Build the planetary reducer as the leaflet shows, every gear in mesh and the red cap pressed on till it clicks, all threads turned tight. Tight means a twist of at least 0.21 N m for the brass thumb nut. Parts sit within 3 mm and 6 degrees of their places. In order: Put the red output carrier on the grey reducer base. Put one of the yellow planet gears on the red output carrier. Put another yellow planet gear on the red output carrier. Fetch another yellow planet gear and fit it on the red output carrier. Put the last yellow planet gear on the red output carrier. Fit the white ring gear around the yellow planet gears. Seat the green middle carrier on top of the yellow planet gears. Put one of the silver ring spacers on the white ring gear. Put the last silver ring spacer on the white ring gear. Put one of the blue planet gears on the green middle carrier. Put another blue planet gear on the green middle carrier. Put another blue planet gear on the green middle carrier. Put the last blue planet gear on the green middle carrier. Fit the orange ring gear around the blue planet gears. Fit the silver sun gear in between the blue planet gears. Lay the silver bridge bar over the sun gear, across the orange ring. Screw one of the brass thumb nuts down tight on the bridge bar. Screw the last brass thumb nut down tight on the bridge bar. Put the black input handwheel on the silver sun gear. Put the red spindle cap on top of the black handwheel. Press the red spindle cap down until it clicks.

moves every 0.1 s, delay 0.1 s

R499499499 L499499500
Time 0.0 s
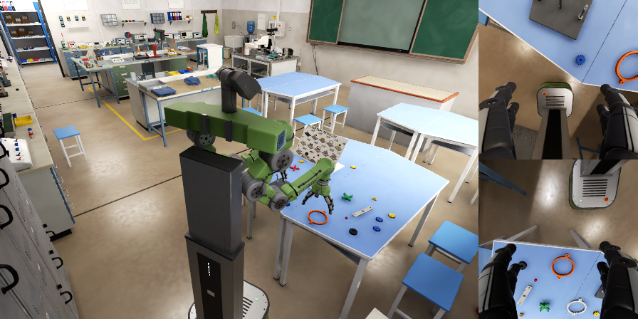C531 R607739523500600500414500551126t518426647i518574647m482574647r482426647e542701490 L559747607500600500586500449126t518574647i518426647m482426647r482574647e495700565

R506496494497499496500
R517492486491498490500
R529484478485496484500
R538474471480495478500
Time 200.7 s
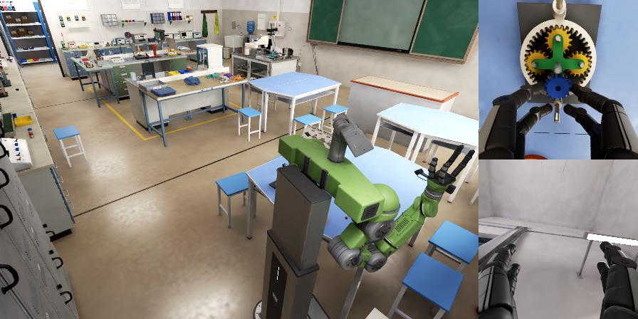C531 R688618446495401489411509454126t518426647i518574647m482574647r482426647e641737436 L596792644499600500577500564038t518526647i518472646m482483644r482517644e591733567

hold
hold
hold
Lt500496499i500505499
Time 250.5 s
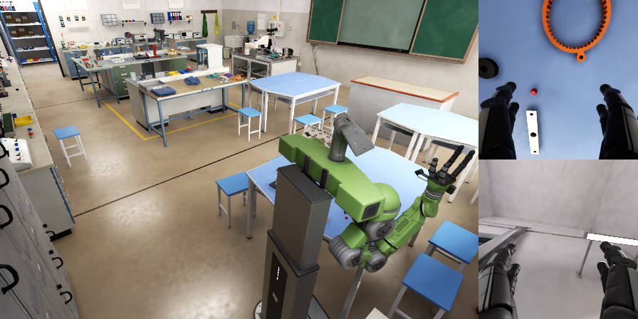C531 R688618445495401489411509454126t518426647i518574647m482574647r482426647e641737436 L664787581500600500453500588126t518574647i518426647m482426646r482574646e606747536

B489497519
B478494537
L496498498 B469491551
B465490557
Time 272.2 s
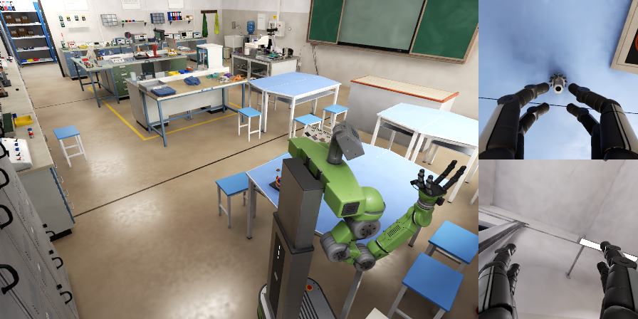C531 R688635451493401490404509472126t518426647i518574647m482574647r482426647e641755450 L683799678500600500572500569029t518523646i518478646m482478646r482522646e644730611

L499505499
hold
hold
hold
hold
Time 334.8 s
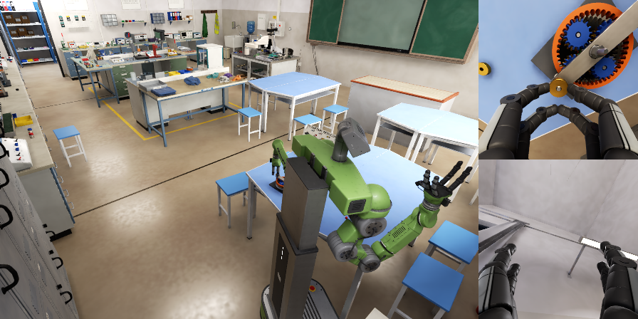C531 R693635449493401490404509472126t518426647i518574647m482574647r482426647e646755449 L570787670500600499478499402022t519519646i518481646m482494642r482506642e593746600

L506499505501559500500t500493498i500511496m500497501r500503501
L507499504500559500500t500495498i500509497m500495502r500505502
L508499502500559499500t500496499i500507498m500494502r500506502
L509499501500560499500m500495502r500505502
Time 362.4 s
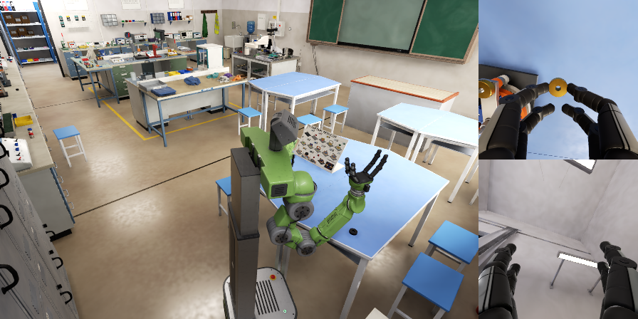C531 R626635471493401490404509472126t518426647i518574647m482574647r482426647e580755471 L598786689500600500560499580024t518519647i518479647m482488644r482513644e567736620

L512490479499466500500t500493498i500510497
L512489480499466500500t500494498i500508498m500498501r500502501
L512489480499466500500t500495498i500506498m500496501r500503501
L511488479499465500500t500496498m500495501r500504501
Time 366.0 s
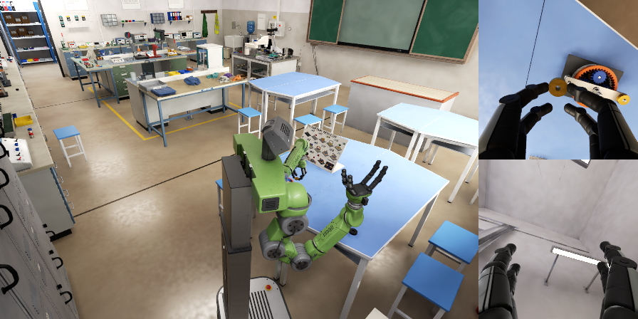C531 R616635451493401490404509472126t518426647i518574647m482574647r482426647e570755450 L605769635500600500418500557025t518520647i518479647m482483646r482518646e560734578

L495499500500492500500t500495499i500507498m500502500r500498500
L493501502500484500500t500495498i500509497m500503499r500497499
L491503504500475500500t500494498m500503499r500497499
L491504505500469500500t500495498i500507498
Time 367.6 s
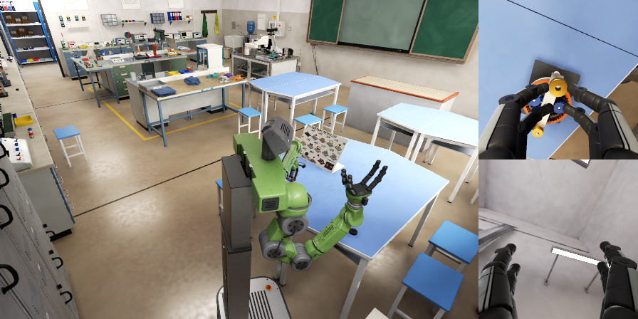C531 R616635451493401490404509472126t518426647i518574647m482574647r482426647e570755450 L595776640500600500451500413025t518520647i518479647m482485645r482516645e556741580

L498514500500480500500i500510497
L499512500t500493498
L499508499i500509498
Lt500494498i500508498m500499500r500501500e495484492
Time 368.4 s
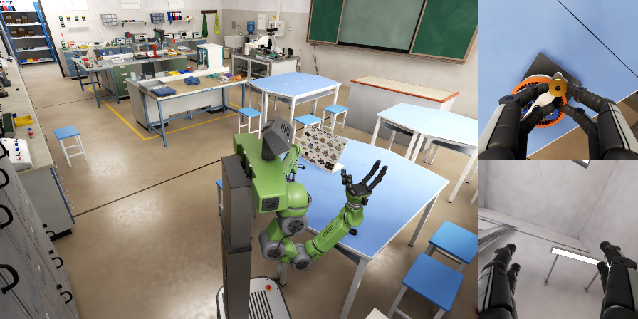C531 R616635451493401490404509472126t518426647i518574647m482574647r482426647e570755450 L595782641500600500473500404024t518519647i518479647m482486645r482515645e556747580

L498502498t500494498m500501500r500499500
L498503498m500501500r500499500
L499504499t500496498i500506498m500499500r500501500
L499504499t500497499m500498500r500502500
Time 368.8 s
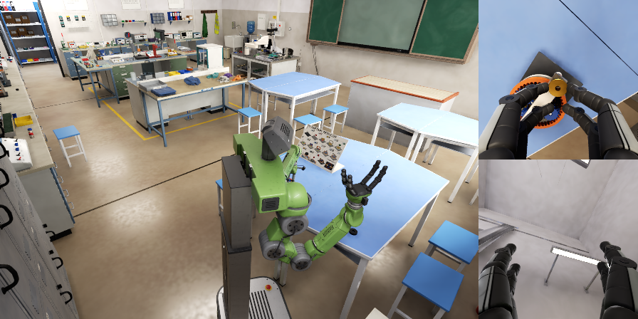C531 R616635451493401490404509472126t518426647i518574647m482574647r482426647e570755450 L594783640500600500473501404024t518519647i518479647m482486645r482515645e556748579

L499504499i500505498m500497500r500503500
L499504499t500495499i500507498m500500499r500500499
L499503499t500493498i500511497m500504499r500496499
L499502499t500491497i500514496m500508498r500492498
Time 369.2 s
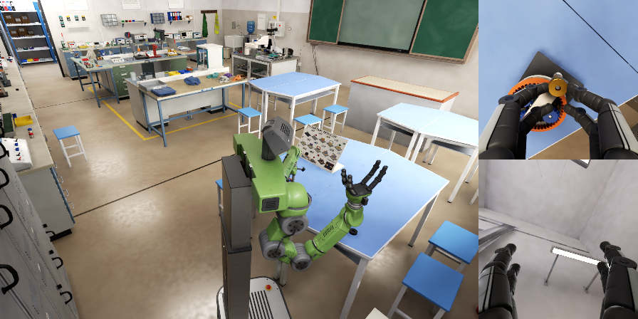C531 R616635451493401490404509472126t518426647i518574647m482574647r482426647e570755450 L594786640500600500473500404024t518519647i518479647m482485645r482516645e556750579

hold
Lt500493498i500512497m500502500r500498500
Lt500495499i500509498m500497501r500503501
Lt500496499i500508498m500495502r500505502
Lt500497499i500507498m500495501r500505501
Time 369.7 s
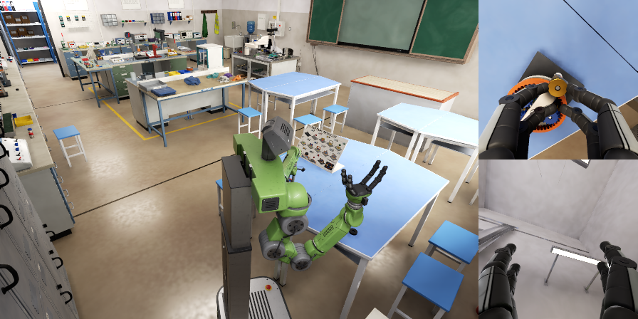C531 R616635451493401490404509472126t518426647i518574647m482574647r482426647e570755450 L594786640500600501473501404024t518518647i518479647m482490644r482511644e555751579

Li500506498m500496501r500504501
Lt500498499i500505499m500496501r500504501
hold
Lt500497499i500506498m500499500r500501500
Lt500495498i500510497m500503499r500497499
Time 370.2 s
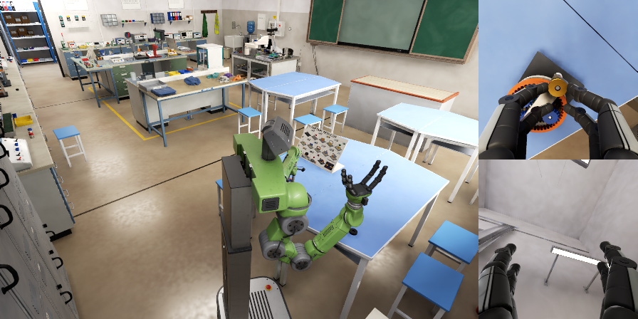C531 R616635451493401490404509472126t518426647i518574647m482574647r482426647e570755450 L594786640500600501473501404025t518519647i518478647m482484646r482517646e555751579

Lt500493498i500512496m500506498r500494498
Lt500492498i500513496m500507498r500493498
hold
Lt500494498i500512497m500501500r500499500
L500499501500513500500t500495499i500509498m500498501r500502501
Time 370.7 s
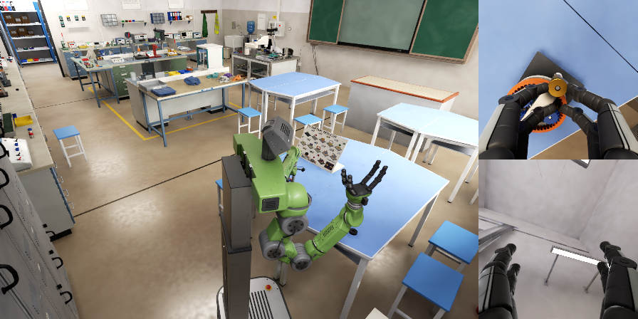C531 R616635451493401490404509472126t518426647i518574647m482574647r482426647e570755450 L594786640500600501473501404023t518518647i518479647m482490644r482511644e555751579

L502499505500536500500t500496499i500508498m500496501r500504501
L504499506500554500500t500497499i500507498m500495501r500505501
L505500506500560500500t500497499i500506499m500495501r500505501
L507500504500560500500t500498499i500505499
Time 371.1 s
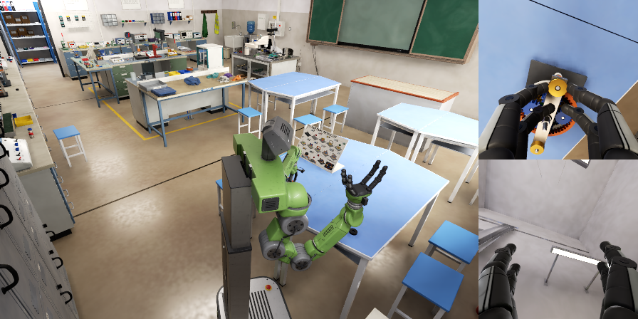C531 R616635451493401490404509472126t518426647i518574647m482574647r482426647e570755450 L595786642500600500434500425024t518519647i518479647m482487645r482514645e556748580

L508499502500560500500
L508499500501560500500t500497499i500507498
L508499499501561500500t500495498i500510497m500503499r500497499
L508499497500560500500t500494498i500512496m500505499r500495499
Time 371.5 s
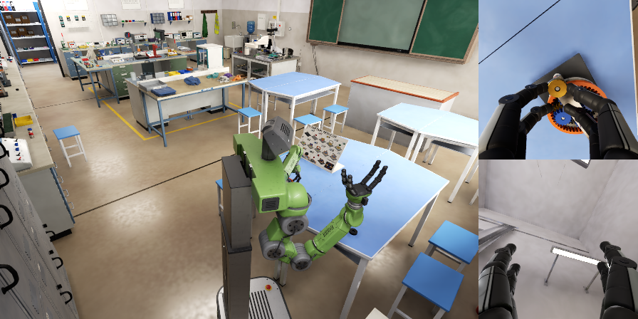C531 R616635451493401490404509472126t518426647i518574647m482574647r482426647e570755450 L599786644500600500400500503024t519519647i518478647m482484645r482517645e558744582

L507499495500560500500t500494498i500513496m500505498r500494498
L506499493500561499500i500512496m500504499r500496499
L504499492500561499500i500511497m500501500r500499500
L502499491500560500500t500495499i500509498m500499501r500502501
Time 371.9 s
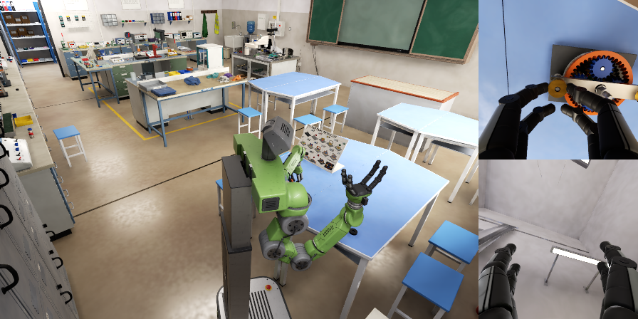C531 R616635451493401490404509472126t518426647i518574647m482574647r482426647e569755450 L602786642500600500439500579023t519518647i518479647m482489644r482512644e559740581

L501499490500560500500t500496499i500508498m500497501r500503501
L499499490500560500500t500497499i500507498m500496501r500504501
L497499490500561500500t500497499i500506498m500496501r500504501
L495499491500561500500i500505498m500497501
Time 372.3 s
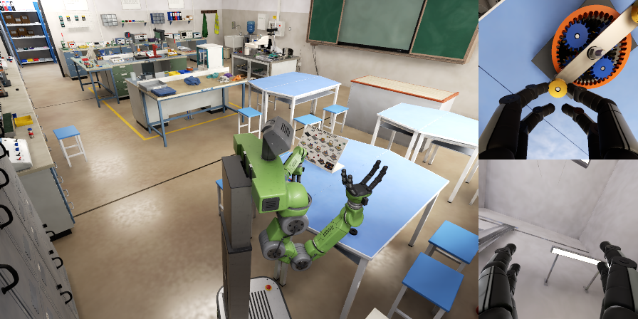C531 R616635451493401490404509472126t518426647i518574647m482574647r482426647e569755450 L603786639500600500521500598024t519519647i518479647m482487645r482514645e558737578

L493499492500560500500
L492499494500560500500t500495499i500507498m500501500r500499500e494497493
L491499495500560500500t500493498i500509497m500504499r500497499e494502495
L490499497500561500500i501510497m500505498r500496498e495504496
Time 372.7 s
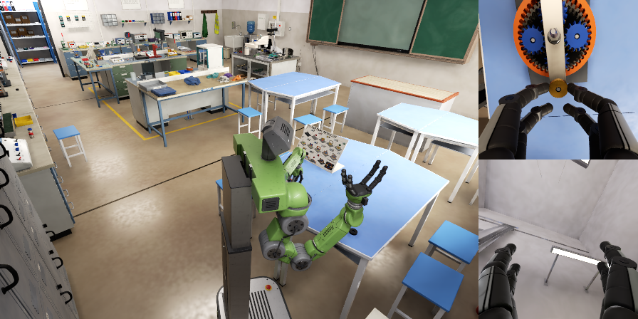C531 R616635451493401490404509472126t518426647i518574647m482574647r482426647e570755450 L601786636500600500589500546024t519520647i518480647m482484646r482516646e556734574

Re501500500 L490499499500561500500i501509498m500503499r500497499e496505498
L490499501500560500500t500494498i501507498m500499500r500500501e497503500
L491499502499560500500t499495498i501506498m500497501r500502501e497499501
L493499502500547500500i501505498m500496501r500503501e498497501
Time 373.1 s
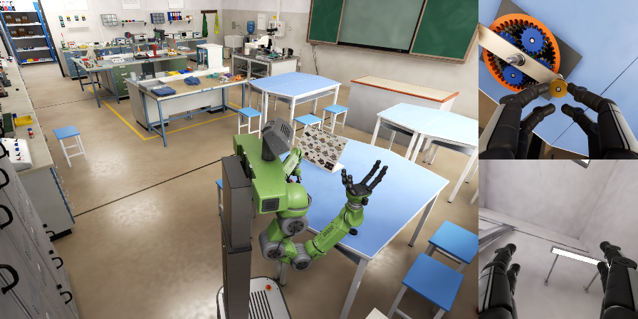C531 R616635451493401490404509472126t518426647i518574647m482574647r482426647e570755450 L597786635500600501592500461024t519520647i518480647m482488644r482513645e553736573

L496499501500524500500t499496499i501504499r500503501
Lt500496499i501505499
Lt500494498i501508497m500502499r500498499
Li501509497
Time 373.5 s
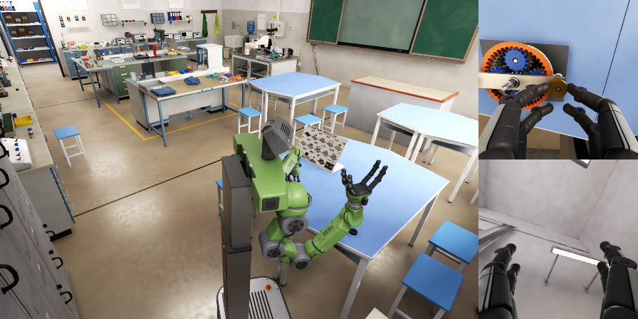C531 R616635451493401490404509472126t518426647i518574647m482574647r482426647e569755450 L596786636500600500567500425024t518519647i518479647m482485645r482516646e553735573

Lt500497499i500504499m500501500r500499500
L498499499t500501500i500499500m500499501r500502501
L498499499500498500500t500501500m500497501r500503501
L498499499500497500500t500502500i500498500m500497500r500503500
L501499498500485500500t500502500i500497500m500496500r500504500
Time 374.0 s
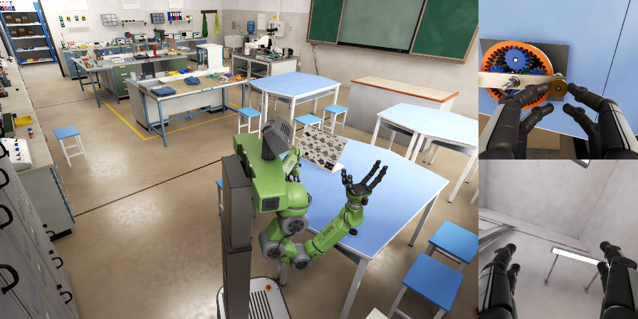C531 R616635451493401490404509472126t518426647i518574647m482574647r482426647e569755450 L596786636500600500567500426026t519521647i518479647m482485645r482516646e553735573

L504500496500464500500t500503500i500496500m500496500r500504500
L507500496500449500500t500505500i500495500m500492501r500507501
L508499497500444500500i500497500m500493501r500507501
L508499498500443500500m500494501
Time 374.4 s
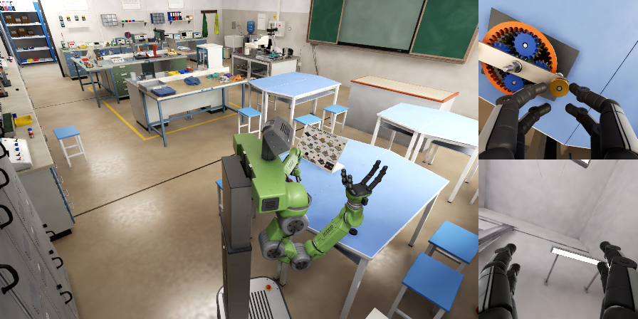C531 R616635451493401490404509472126t518426647i518574647m482574647r482426647e569755450 L597786635500600500593500463034t519525647i518475647m482480646r482521646e554737573

L508499499500444500500t500500499
L507499501500444500500
L507499504501443500500
L506499505501443500500
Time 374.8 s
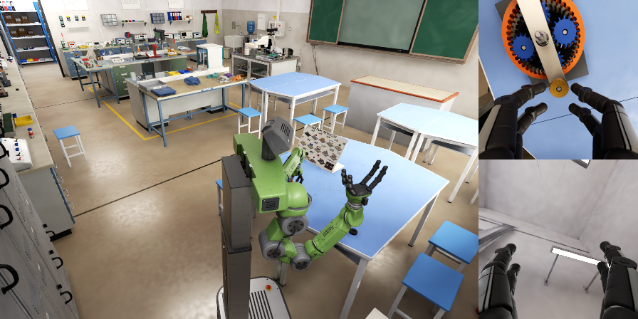C531 R616635451493401490404509472126t518426647i518574647m482574647r482426647e569755450 L601786635500600500590500543037t519527647i518473647m482474646r482526647e556741575

L505499506500444500500
L503499507500444500500
L501499508500444500500
L500499508500443500500
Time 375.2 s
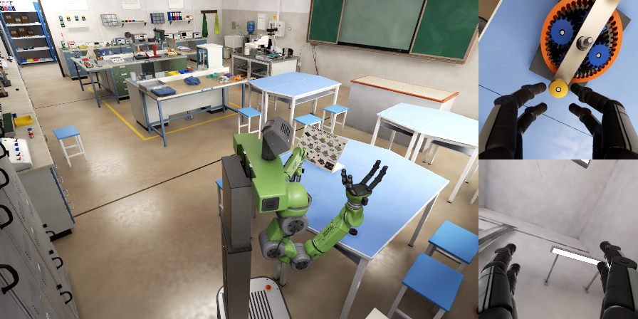C531 R616635451493401490404509472126t518426647i518574647m482574647r482426647e569755450 L603786638500600500530500595037t519526646i518473647m482474646r482526647e559745579

L498499508500443500500e502503507
L496499507501444500500e500499505
L494499506501444500500e499499503
L493499505500443500500e498500503
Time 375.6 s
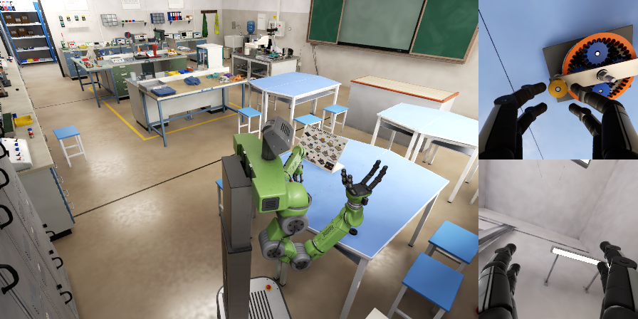C531 R616635451493401490404509472126t518426647i518574647m482574647r482426647e569755450 L603786642500600500450500587037t519526646i518473647m482474646r482526647e560746582

L492499504500443499500e498501502
L492499502500444500500e497501501
L491499500500444500500
L490499499500443500500
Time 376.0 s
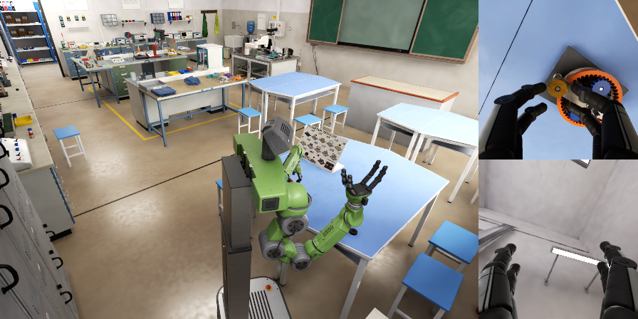C531 R616635451493401490404509472126t518426647i518574647m482574647r482426647e569755450 L600786644500600500402500522037t519526646i518473647m482474646r482526647e559746582

L491499497500443500500
L492499496500444500500
L492499494500444500500
L493499493500444500500
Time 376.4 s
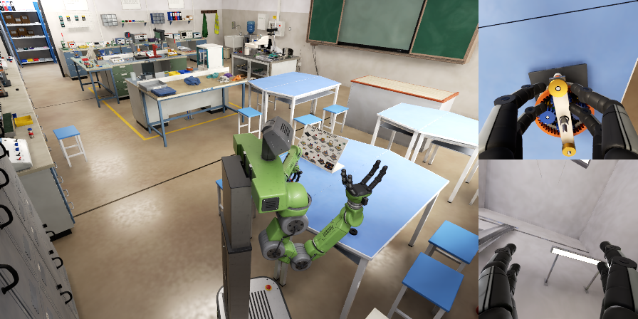C531 R616635451493401490404509472126t518426647i518574647m482574647r482426647e569755450 L596786643500600500418500443037t519526646i518473647m482474646r482526647e557750582

L495499491500444500500
L497499491500443500500
L499499490500443500500
L500499492500456500500
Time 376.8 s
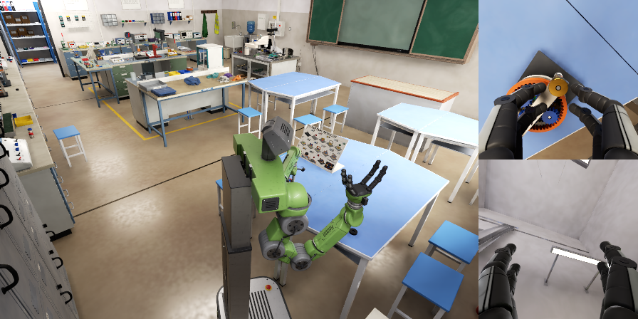C531 R616635451493401490404509472126t518426647i518574647m482574647r482426647e569755450 L594786640500600500486500401037t519526646i518473647m482474646r482526647e556752579

L500500496500478500500
hold
hold
L499499499
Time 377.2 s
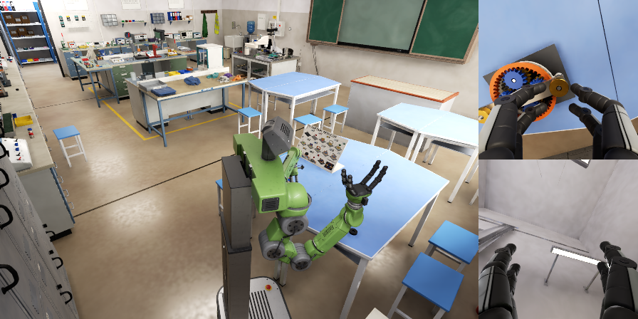C531 R616635451493401490404509472126t518426647i518574647m482574647r482426647e569755450 L594786638500600501527501404037t519526646i518473647m482474646r482526647e555752578

Lt500496500i500505500m500505500r500495500
L499499499500501500500
Lt500496500i500505500r500495500
L499499499500502500500t500496500i500505500m500505500r500495500
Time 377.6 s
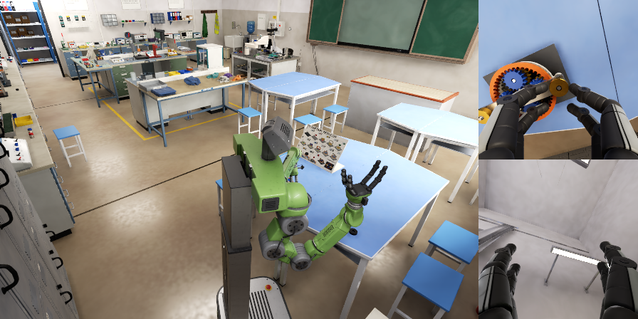C531 R616635451493401490404509472126t518426647i518574647m482574647r482426647e569755450 L594786638500600500526500403030t519523646i518477647m482478646r482522647e555752578

L499499500500503500500t500496500i500504500
L499499500500505500500t500495498i500508497m500507497r500492497
L499499502500518500500t500485494i500523490m500520491r500479491
L499499505500539500500t500478490i500532484m500529485r500471485
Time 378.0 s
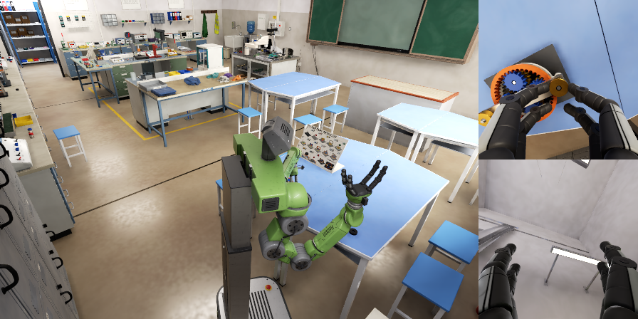C531 R616635451493401490404509472126t518426647i518574647m482574647r482426647e569755450 L594786639500600500519500402025t519520646i518480647m482484645r482515645e555751578

L501499508500554500500t500481492i500529486m500520490r500480490
L502499508500559500500i500528488m500513495r500487494
L504498507500560499500t500483494i500525490m500510497r500490496
L506498505500561499500t499485495i500523491m500508497r500491497
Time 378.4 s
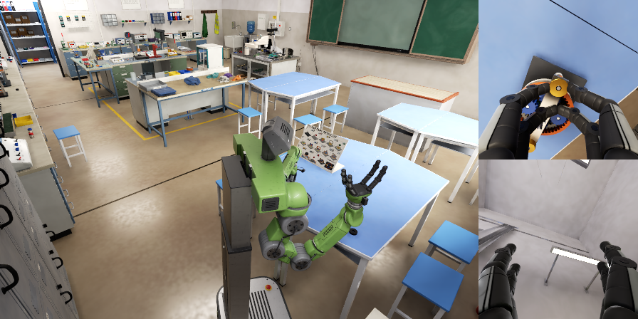C531 R616635451493401490404509472126t518426647i518574647m482574647r482426647e569755450 L595786642500600500445500416022t519519646i518481646m482494641r482505641e556748580

L507499504500561500500t499486495i500521492m500506497r500493497
L508499502500560500500t500489496i500518493m500503498r500496498
L508499500500560500500t500492497i500515495m500501500r500499500
L508499498500560499500t500493498i500512496m500498501r500502501
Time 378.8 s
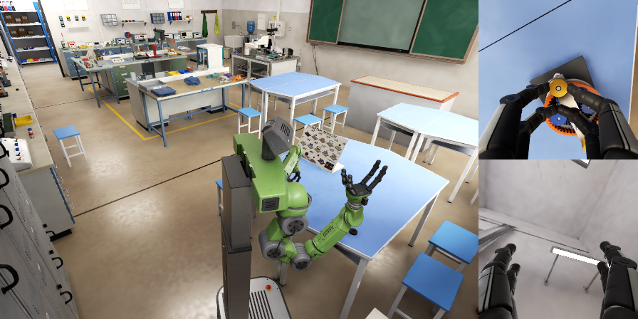C531 R616635451493401490404509472126t518426647i518574647m482574647r482426647e569755450 L598786644500600500401500489023t519519646i518481646m482493642r482506642e558744582

L507499496500560499500t500494498i500511497m500497501r500503501
L506499494501560500500t500495498i500510497m500497501r500503501
L505499492501560500500t500495499i500509497m500497501r500503501
L504499491500560500500
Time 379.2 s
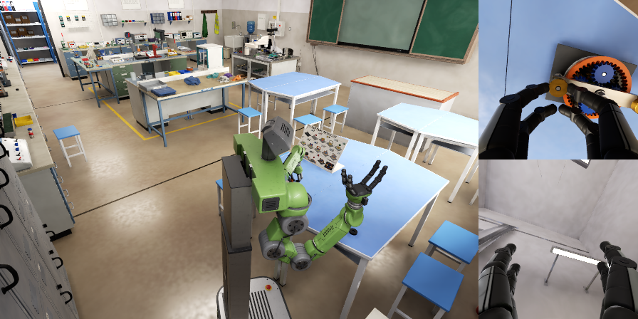C531 R616635451493401490404509472126t518426647i518574647m482574647r482426647e569755450 L602786643500600500428500570024t519519646i518480647m482491643r482509644e559740581

L502499490500561500500i500511496r500501500
L500499490500561500500i500510497
L498499490500560500500t500495498i500509497
L496499490500560500500r500501500
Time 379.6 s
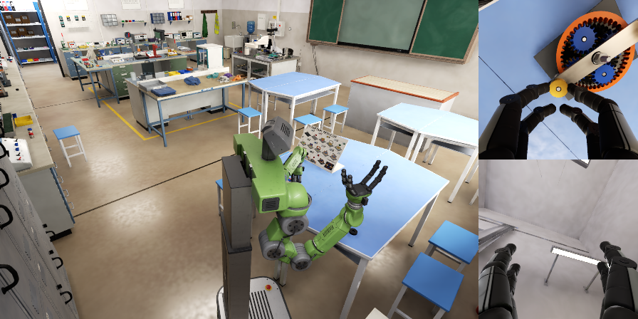C531 R616635451493401490404509472126t518426647i518574647m482574647r482426647e569755450 L603786639500600500508500600024t519520647i518480646m482489644r482510644e558737578

L495499491500560500500i500508498m500499501r500501501
L493499492500561500500t500494498i500509497m500500501r500499500
L492500494500561500500t500492497i500511496m500503499r500497499e495501494
Re499499500 L491500495500560500500i500511497e495505496
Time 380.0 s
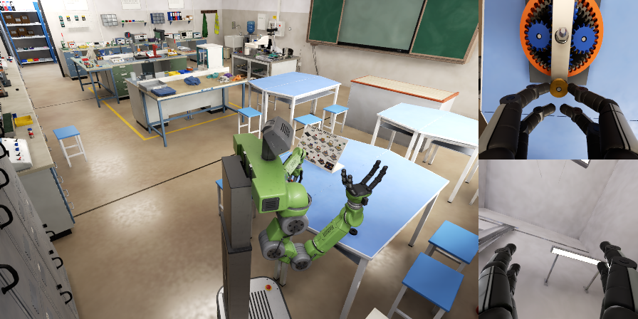C531 R616635451493401490404509472126t518426647i518574647m482574647r482426647e569755450 L601786636500600500582500557024t519520647i518481646m482489645r482510644e556734575

L490499497500560500500i500510497m500502499e496505497
L490499499500560500500t500493498e495502497
Re500500500 L490499501500561500500e497504500
L490499503500561500500e497500501
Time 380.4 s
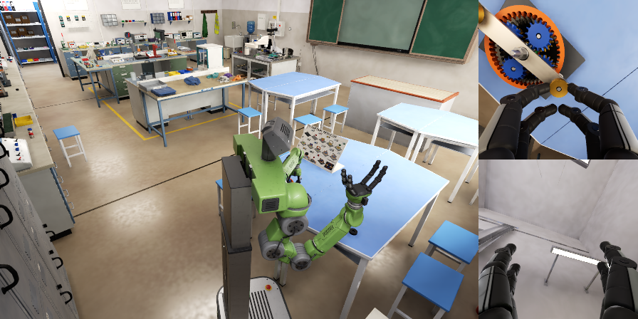C531 R616635451493401490404509472126t518426647i518574647m482574647r482426647e569755450 L598786635500600500596500474023t519520646i518481646m482491643r482508643e554735573

L493499503500547500500m500499500r500501500
L496499501500524500500i500509498
Lr500502501
hold
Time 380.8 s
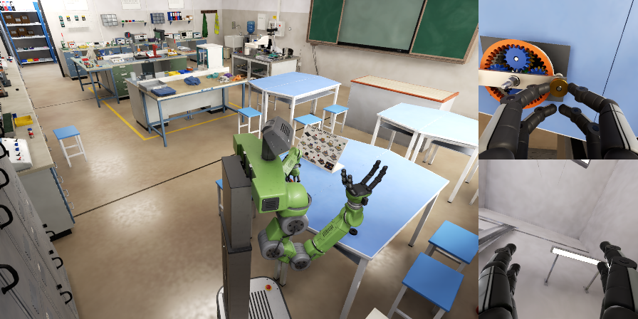C531 R616635451493401490404509472126t518426647i518574647m482574647r482426647e569754450 L596786636500600500569500427023t519520646i518481647m482491643r482509643e553735573

hold
Lt500497499i500505499
L499499499500499500500t500501500i500501500r500499499
L499499499500497500500i500499500m500499500r500500499
L500500498500493500500t500501500i500498500m500498500r500502500
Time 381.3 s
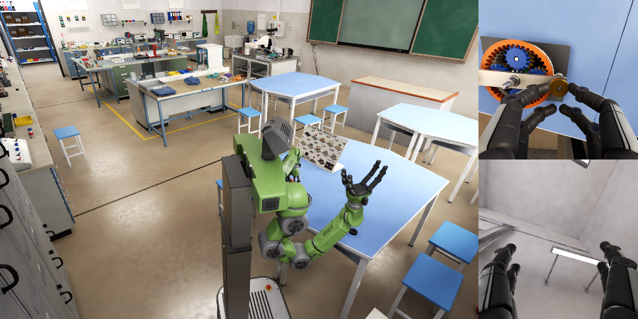C531 R616635451493401490404509472126t518426647i518574647m482574647r482426647e569754450 L596786636500600500570500428025t519522647i518480647m482490643r482509643e553735573

L503500497500475500500t500502499i500497499m500497500r500503500
L505499496500456500500t500503500i500497500m500496501r500504501
L507499496500446500500t500506500i500494500m500489502r500511502
L508499497500444500500m500488502r500512502
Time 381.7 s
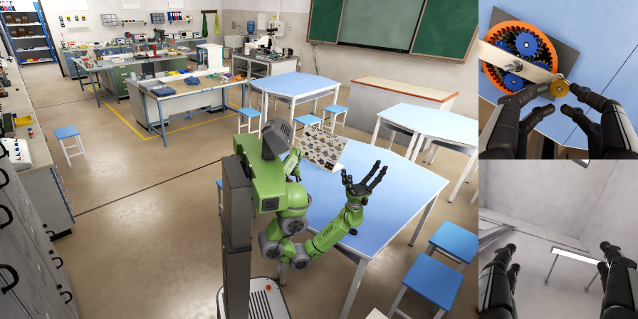C531 R616635451493401490404509472126t518426647i518574647m482574647r482426647e569754450 L597786635500600500594500465031t519524646i518477647m482487644r482513644e553737573

L508499499500444500500t499502500i500497500m500490502r500511502
L507499501500444500500t499499500m500494501
L507499503500444500500r500504501
L507499504500444500500t500499500m500498501
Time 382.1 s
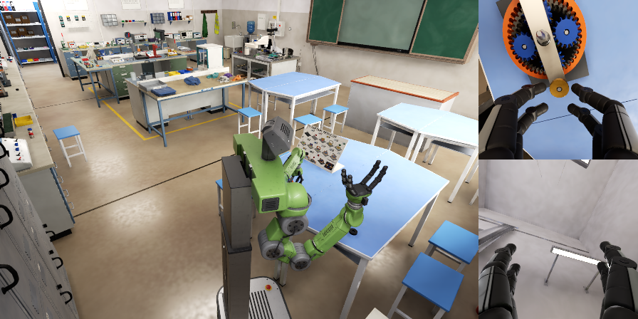C531 R616635451493401490404509472126t518426647i518574647m482574647r482426647e569754450 L601786635500600500589500545038t518527646i518473647m482475646r482524646e556741575

L506499505500444500500
L504499506500443500500
L502499508501444500500
L500499508501444500500
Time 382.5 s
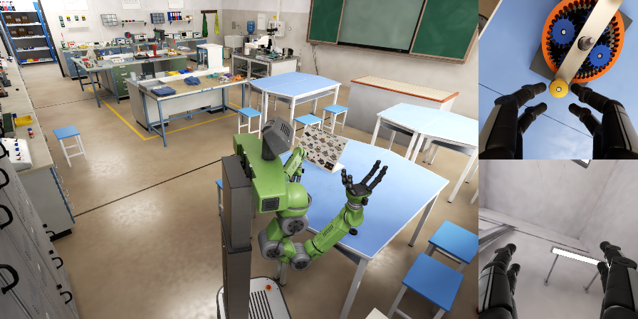C531 R616635451493401490404509472126t518426647i518574647m482574647r482426647e569754450 L603786638500600500528500596037t518527646i518473647m482474647r482526646e559744578

L498499508500444500500
L497499507500444500500
L495499507500444500500
L494499506500444500500
